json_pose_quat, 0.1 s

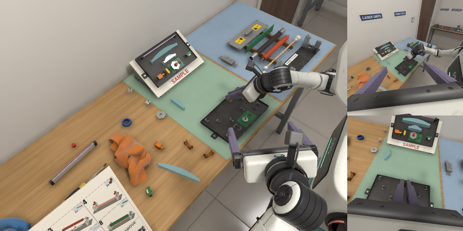R 497 -245 86, 61 -7 -79, -11 -99 1, 9. L 307 74 391, 44 -75 -50, -82 -56 13, 128. Base. Camera 267 499 963, 34 -49 -80, -84 -54 -2
{"right": {"position": [0.497, -0.245, 0.086], "rotation": [0.022, 0.945, -0.050, 0.322], "gripper": 0.009}, "left": {"position": [0.307, 0.074, 0.391], "rotation": [0.282, 0.780, -0.374, 0.414], "gripper": 0.128}, "base": [0.000, 0.000, 0.000]}

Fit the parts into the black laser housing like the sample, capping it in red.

{"right": {"position": [0.457, -0.207, 0.084], "rotation": [0.021, 0.947, -0.068, 0.315], "gripper": 0.007}, "left": {"position": [0.307, 0.074, 0.390]}}
